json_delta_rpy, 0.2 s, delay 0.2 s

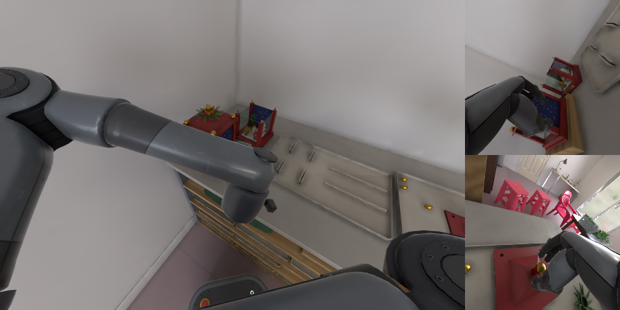R 113 -768 74, 1 1 -100, -100 -3 -1, 42, tips 17 17 124, 26 76 125, 6 76 124, -13 41 67. L 457 -85 146, 61 21 -76, -74 48 -46, 17, tips 17 -23 124, 25 -69 125, 6 -44 75, -13 -40 67. Base. Camera 129 -15 518, 68 -13 -72, -18 -98 0

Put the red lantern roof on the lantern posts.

{"right": {"grip": 0.33, "thumb": {"thumb_x": 0.0, "thumb_y": 1.0, "thumb_z": 0.0}, "index": {"index_x": -0.1, "index_y": -2.2, "index_z": 0.0}, "middle": {"middle_x": 0.0, "middle_y": -1.0, "middle_z": 0.0}}}
